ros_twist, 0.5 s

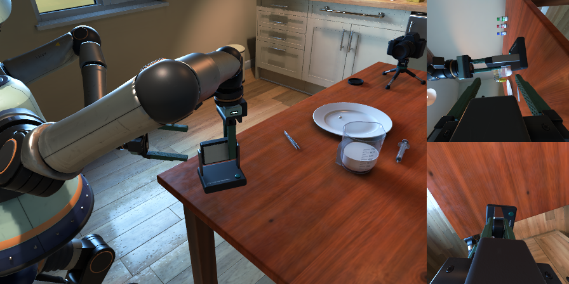R 460 -287 155, 0 0 -100, -43 -90 0, 20. L 386 -189 166, 67 -74 -10, -6 8 -99, 80. Camera 4 -794 614, 53 66 -53, 76 -65 -5

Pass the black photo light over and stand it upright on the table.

right_twist: {linear: {x: 0.002, y: 0.035, z: 0.003}, angular: {x: 0.00, y: 0.00, z: 0.34}}
right_gripper: {position: 0.000}
left_twist: {linear: {x: 0.001, y: -0.019, z: -0.013}, angular: {x: -0.13, y: -0.09, z: -0.27}}
left_gripper: {position: 0.080}
